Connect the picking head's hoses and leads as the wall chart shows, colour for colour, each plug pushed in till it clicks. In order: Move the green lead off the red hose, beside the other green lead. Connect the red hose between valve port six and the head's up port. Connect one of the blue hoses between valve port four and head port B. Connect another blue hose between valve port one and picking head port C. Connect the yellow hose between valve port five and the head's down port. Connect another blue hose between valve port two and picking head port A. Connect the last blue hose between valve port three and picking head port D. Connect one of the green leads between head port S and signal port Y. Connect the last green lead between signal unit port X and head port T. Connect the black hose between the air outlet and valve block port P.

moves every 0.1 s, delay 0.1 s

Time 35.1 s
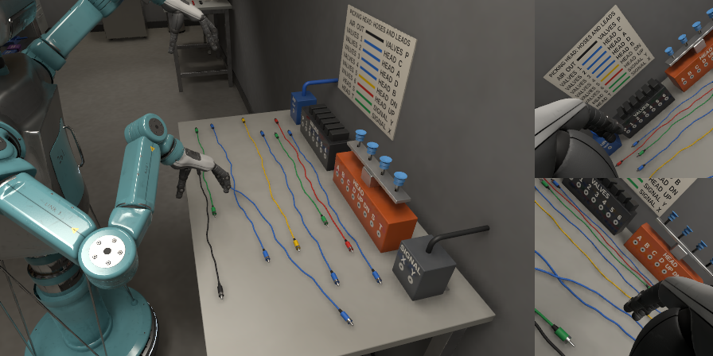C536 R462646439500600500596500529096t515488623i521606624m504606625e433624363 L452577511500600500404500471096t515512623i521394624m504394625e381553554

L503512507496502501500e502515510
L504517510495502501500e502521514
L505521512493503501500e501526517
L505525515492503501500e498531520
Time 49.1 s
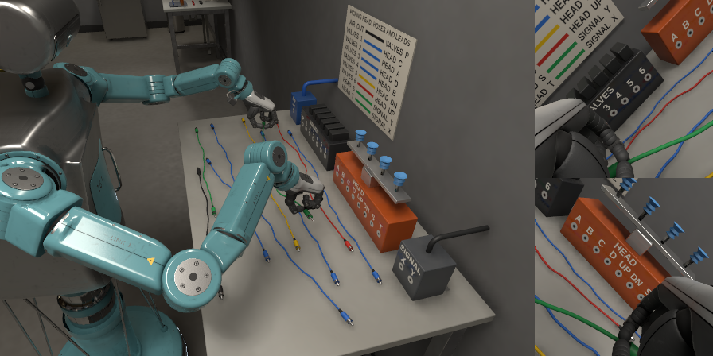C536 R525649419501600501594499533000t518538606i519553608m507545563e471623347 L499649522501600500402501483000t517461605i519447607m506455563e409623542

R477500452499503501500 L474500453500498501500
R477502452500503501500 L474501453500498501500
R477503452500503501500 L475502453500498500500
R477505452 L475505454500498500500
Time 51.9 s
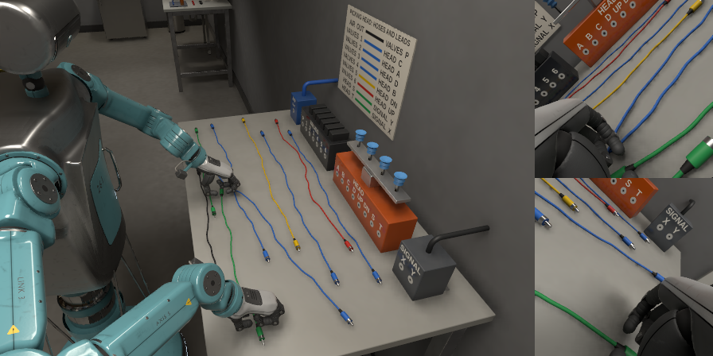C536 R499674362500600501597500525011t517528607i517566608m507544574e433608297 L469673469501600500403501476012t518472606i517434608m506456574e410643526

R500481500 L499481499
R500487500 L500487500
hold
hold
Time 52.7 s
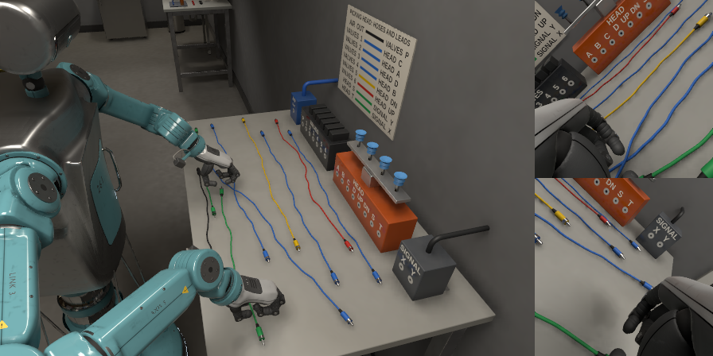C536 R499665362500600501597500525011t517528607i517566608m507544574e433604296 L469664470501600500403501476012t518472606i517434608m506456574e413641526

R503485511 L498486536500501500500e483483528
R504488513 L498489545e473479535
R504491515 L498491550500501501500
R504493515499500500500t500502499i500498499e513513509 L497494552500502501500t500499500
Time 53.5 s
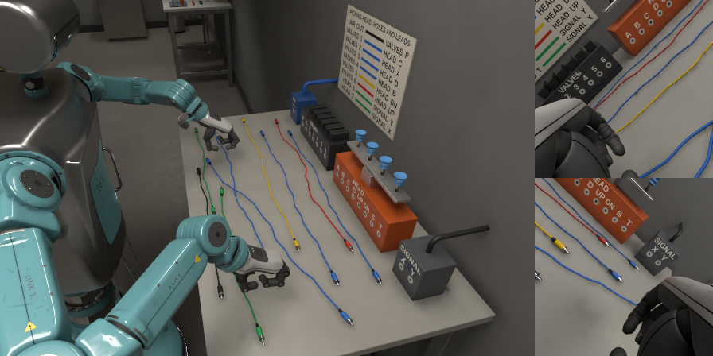C536 R501656372500600500597500525009t518530606i518565607m507544574e441612302 L467656505500600500402500479011t518471606i517435608m506456574e390624549

R505499515t500499500 L498499553500502500500
R505499516t500500499 L497499554t500499500
R505499517 L497499554500501500500
R505500518500499500500 L497499553500501500500
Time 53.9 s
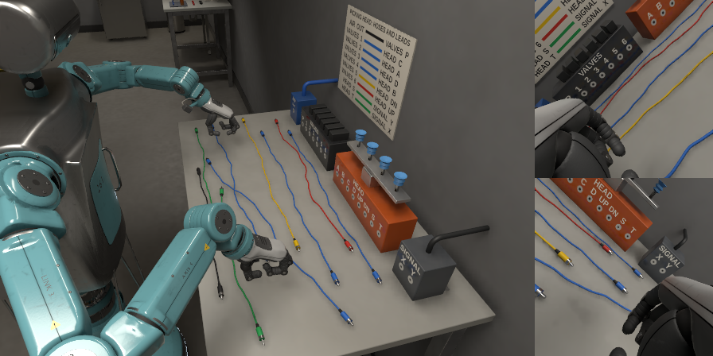C536 R503655379500600500597500525010t517529606i518565608m507544574e447617308 L466656528500600500402500481010t518471606i517435608m506456574e376612555

R505500518i500499499 L498500553t500501500
R505500519t500500501i500499500 L498501553500501500500t500499500i500501500
R505500521i500499500 L497501552
R506502521 L497501548501501499500t500499500
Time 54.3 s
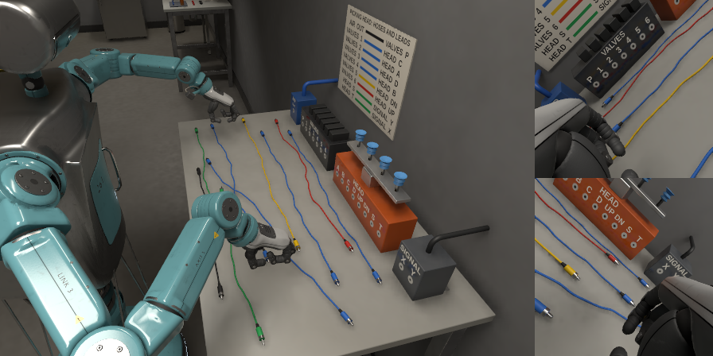C536 R505655386500600500597500526009t517530606i518564608m507544574e452622314 L465656550499600500402499483010t518471606i517435608m506456574e369604556

R506502521 L498502543501501500500
R506502521 L498503537500501500500
R505503520 L499503530
R503502513 L499502517
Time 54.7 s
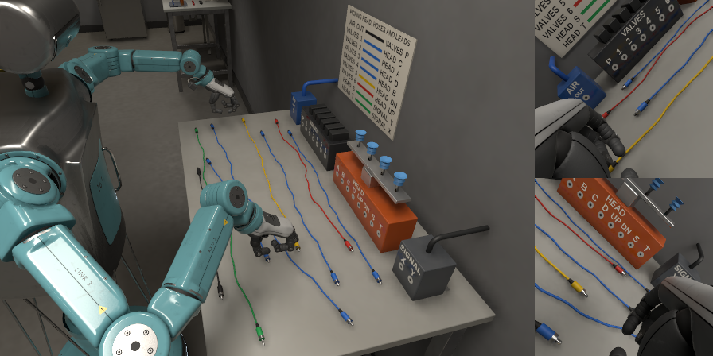C536 R508656395500600500597500526009t517530607i518564608m507544574e457626323 L464656569500600500401500484009t518470606i518436608m506456574e368603557

R501501505
hold
L500500500
hold
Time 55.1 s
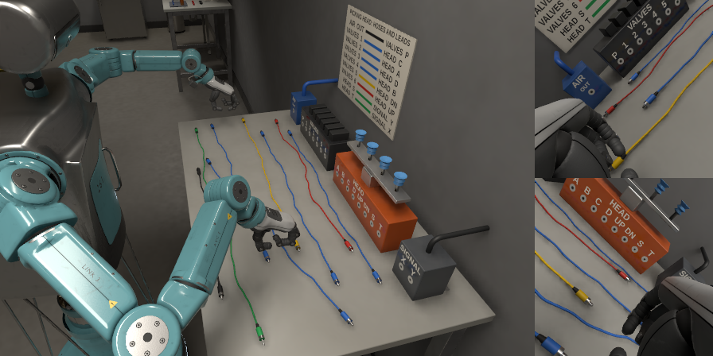C536 R509657399500600500597500526009t517530607i518564608m507544574e459627326 L463657573500600500401500484009t518470606i518436608m506456574e369604557

B503501500
B514502500
B529503500
B543504500
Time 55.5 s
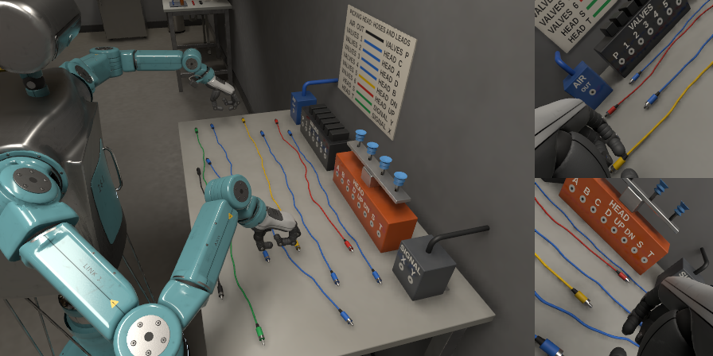C536 R510656399500600500597500526009t517530607i518564608m507544574e461627327 L465656574500600500401500484009t518470606i518436608m506456574e371604557

B552505500
B557506500
B556506500
B551506500
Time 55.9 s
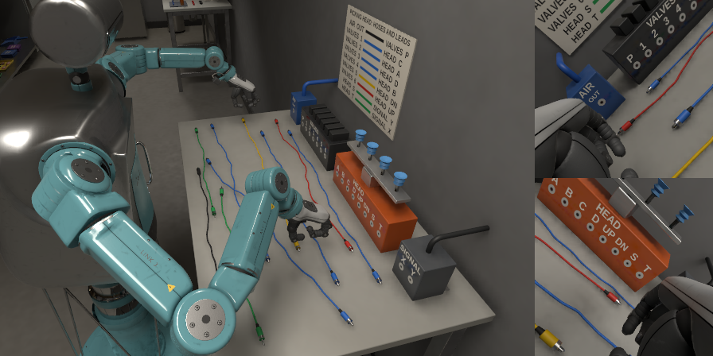C536 R531657407500600500597500526009t517530607i518564608m507544574e481627334 L486657581500600500401500484009t518470606i518436608m506456574e391604565

B542504500
B529503500
B513501500
hold
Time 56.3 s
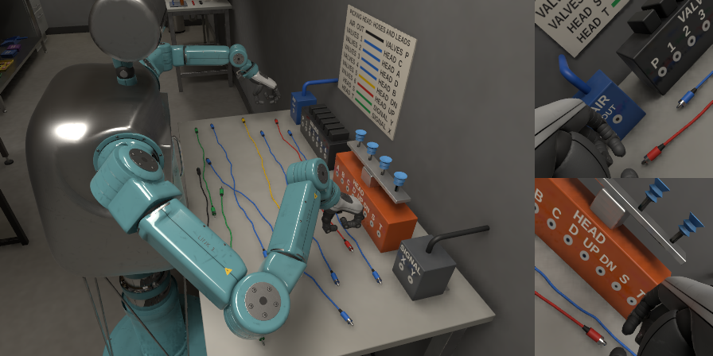C536 R549657414500600500597500526009t517530607i518564608m507544574e499627341 L504657588500600500401500484009t518470606i518436608m506456574e409604571

hold
hold
hold
hold
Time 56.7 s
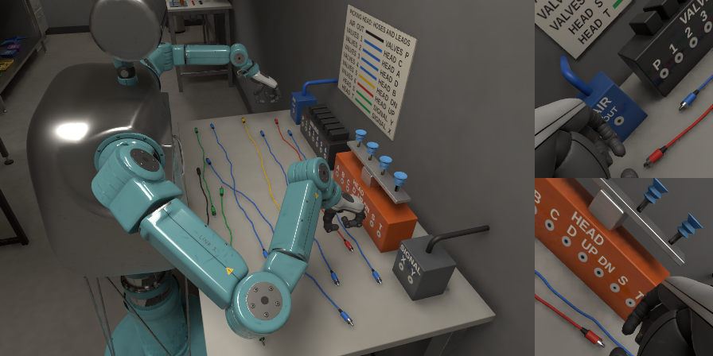C536 R549657414500600500597500526009t517530607i518564608m507544574e499627341 L504657588500600500401500484009t518470606i518436608m506456574e410604571

hold
R508505502 L508505502
R516511504 L517511504
R520514505 L521514503
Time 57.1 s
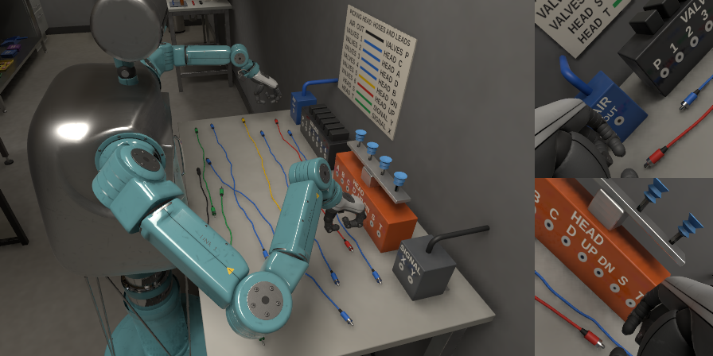C536 R550657414500600500597500526009t517530607i518564608m507544574e500627341 L505657588500600500401500484009t518470606i518436608m506456574e411605571

R518512503 L518512503
R510507502 L510506502
L504502501
hold
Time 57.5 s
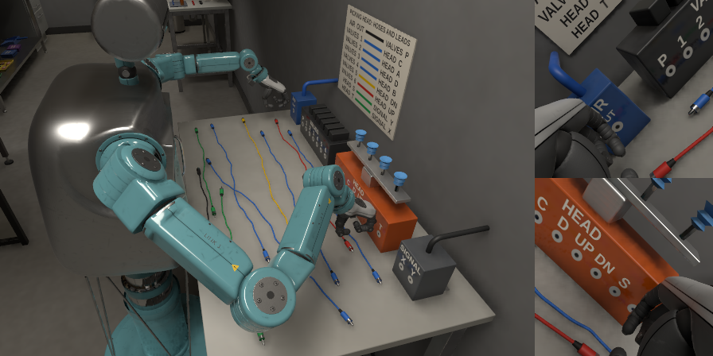C536 R557662416500600500597500526009t517530607i518564608m507544574e501629345 L512662590500600499401500484009t518470606i518436608m506456574e419612570

hold
hold
R499507504500499500500t500501500 L501507495i500501500
R497514508500497500500 L501514489500501500500
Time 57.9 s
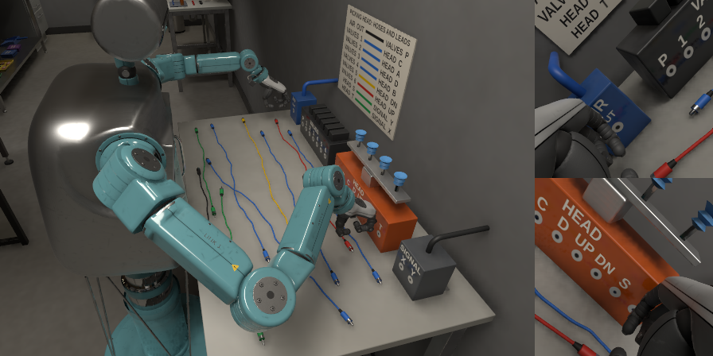C536 R557662416500600500597500526009t517530607i518564608m507544574e501629345 L512662590500600500401500484009t518470606i518436608m506456574e419613570

R496520511500496500500t500502499i500497499 L502521485t500498499i500503499m500500499
R496523512500496500500t500501500i500499500 L502523485t500499500i500501500m500501500
R497523510 L502523488m500501500
R497520506500498500500 L501520492m500500501
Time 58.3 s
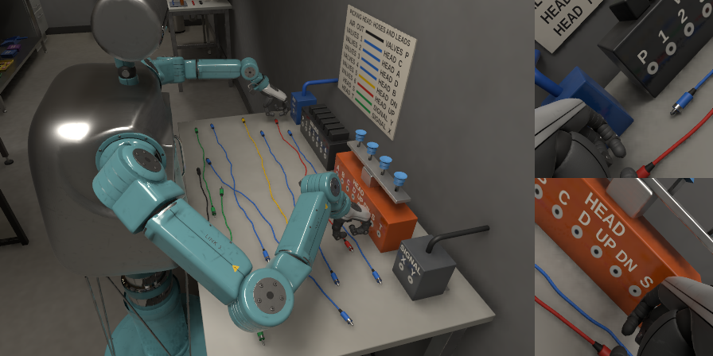C536 R556670420500600500595500530007t518531606i518562608m507544574e500632347 L513670584500600500401500485007t518469606i518438608m506457574e419615569

R498515504 L500516496m500499500
R499512501 L500512498
R500507500 L500507499
hold
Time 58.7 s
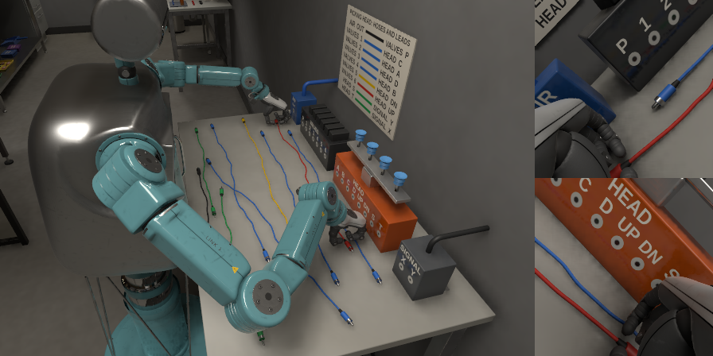C536 R555677421500600500595500532007t518531607i518563608m507544574e499635348 L513677582500600500401500485007t518468606i518437608m506456574e419618568

L500501500500501500500
Rt500502500i500497500 Lt500497500i500503500
Rt500504500i501495500 L500501500500500500500t500495500i501505500
hold
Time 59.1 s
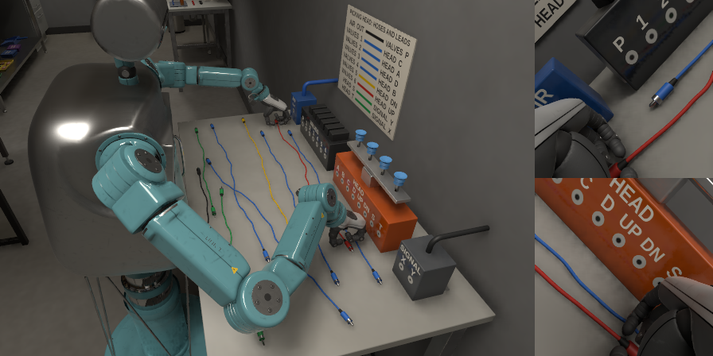C536 R555677421500600500595500532007t518531607i518563608m507544574e498635348 L513677582500600500401500486006t518468606i518438608m506456574e419619568

Rt500503500i501495500 Li501505500
Rt500502500i500495500 Li500505500
Rt500502500i500495500 Lt500499500
Rt500502500i500495500 Lt500501500i500500501
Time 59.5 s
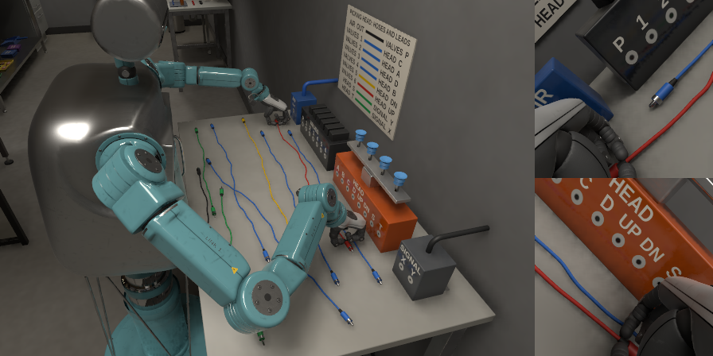C536 R555677421500600500595500532000t518535607i519557608m507544574e498635348 L513677582500600500401500486000t518464606i519444608m506456574e419619568

Rt500498499i500499499 Lt501498498i501503498m500500499
Rt500504497i501495497m500500499 Lt501492495i502509495m500500497
Rt501509494i502490494m500500497 Lt501488493i502512493
Rt502513493i503488493 Lm500500497
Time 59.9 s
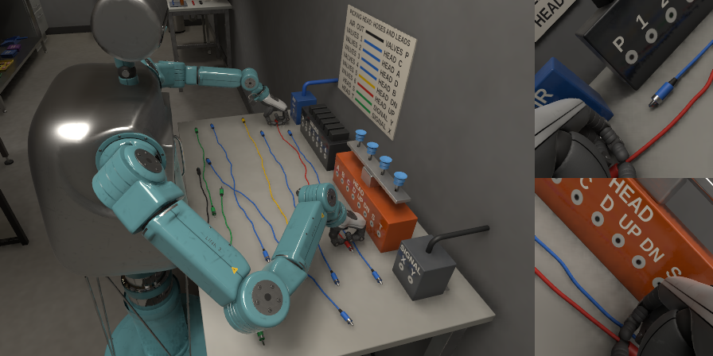C536 R555677421500600500595500532000t517536606i519554608m507544574e498635348 L513677582500600500401500486000t518463605i520446607m506456573e419619568

R500500500m500500497 L500499500t501490495i501509495m500500497
R500499500m500500497 L501498500t501495498i500505498m500500497
R500498500i502489494m500500497 L501497501t501496499m500500497
R500497500m500500497 L500497500m500500497
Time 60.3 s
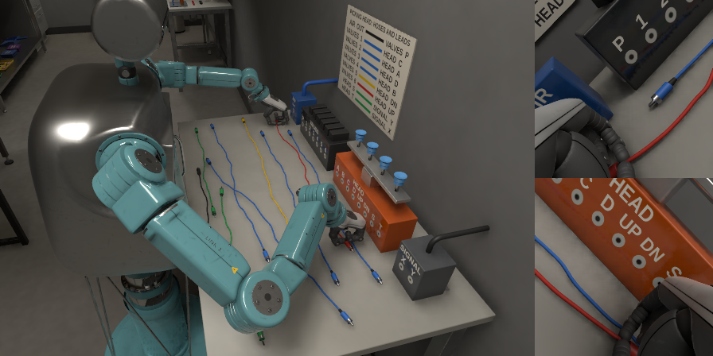C536 R555677421500600500595500532000t518538605i519553607m507544570e498635348 L513677582500600500401500486000t517462605i519447607m506456569e419618568

R500492501500499500500m500500497 L499492499t501495498m500500497
R499486502500498500500 L499486497500501500500m500500497
R495479505500496500500t502512494i502488492m500500497 L498478493500504500500
R491474509501494500500 L497474488500506500500m500499497
